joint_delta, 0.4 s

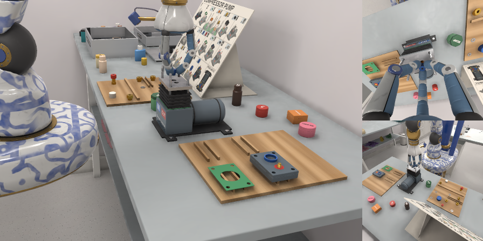R joints 12 5 17 118 -2 57 -40, 416 27 155, 0 0 -100, 70 72 0, 10, tips 0 -13 147, 10 6 146, -13 8 147. Torso joints 541. Base. Camera 167 -825 406, 28 87 -40, 96 -29 3

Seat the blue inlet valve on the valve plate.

R500507499511497482501490t500508497i492496496m510493495 B500500500
